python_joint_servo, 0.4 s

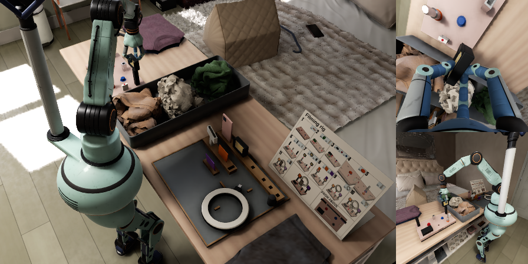R joints -32 36 84 0 56 49, 465 313 997, -5 4 -100, 96 -29 -6, 12, tips 0 -22 147, 6 8 142, -6 8 142. Torso joints 306. Base. Camera -518 -865 2098, 53 42 -74, 62 -79 -1
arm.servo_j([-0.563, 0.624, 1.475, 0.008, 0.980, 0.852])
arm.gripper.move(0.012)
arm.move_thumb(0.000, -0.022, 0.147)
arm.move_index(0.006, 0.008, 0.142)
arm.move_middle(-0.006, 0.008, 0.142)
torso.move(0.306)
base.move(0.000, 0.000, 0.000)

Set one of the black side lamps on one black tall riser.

arm.servo_j([-0.563, 0.627, 1.477, 0.008, 0.973, 0.852])
arm.gripper.move(0.000)
arm.move_thumb(0.000, -0.005, 0.139)
arm.move_index(-0.002, -0.001, 0.136)
arm.move_middle(0.003, -0.003, 0.135)
